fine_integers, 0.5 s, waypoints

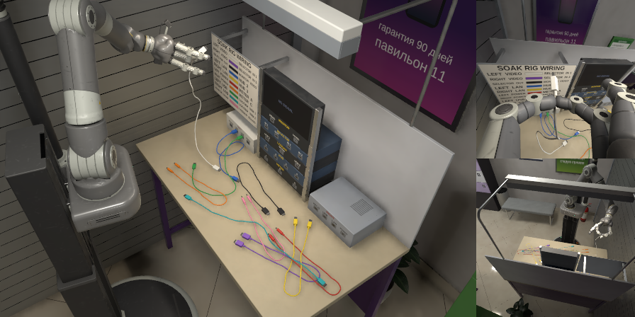R 502 436 504, 92 -5 -39, -1 -99 10, 0, tips 0 -11 158, 30 94 176, 0 8 160, -30 95 176. Camera 146 -994 1338, 25 68 -69, 94 -35 0
50185,43630,50406,25503,757,16759,0,0,-1075,15773,3034,9416,17606,0,787,15976,-3034,9482,17593

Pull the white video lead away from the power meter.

47668,49309,43482,26268,2766,16837,42,0,-351,15347,3034,9465,17601,0,-461,15204,-3034,9571,17559
